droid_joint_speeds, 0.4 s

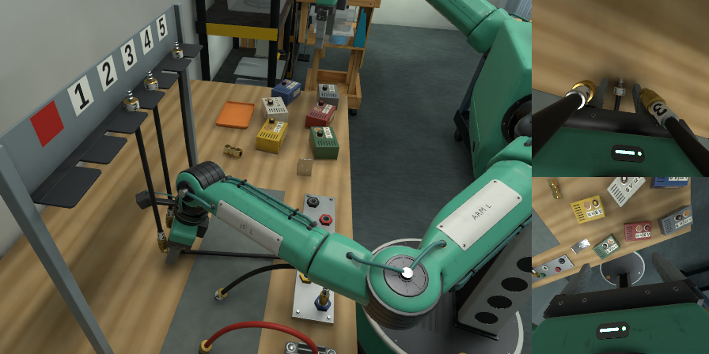R joints 117 25 -93 90 -66 98 -114, 571 -74 1115, 0 0 -100, 0 -100 0, 110. L joints 63 56 -60 76 61 -75 38, 723 521 818, 35 13 -93, 36 -93 1, 45. Torso joints 540. Camera 379 922 1450, 25 -72 -64, -93 -35 4

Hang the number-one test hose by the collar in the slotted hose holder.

[0.00, 0.00, 0.00, 0.00, 0.00, 0.00, 0.00, 0.00, 0.00, 0.00, 0.00, 0.01, -0.01, 0.00, 0.01, 0.93, 0.000]
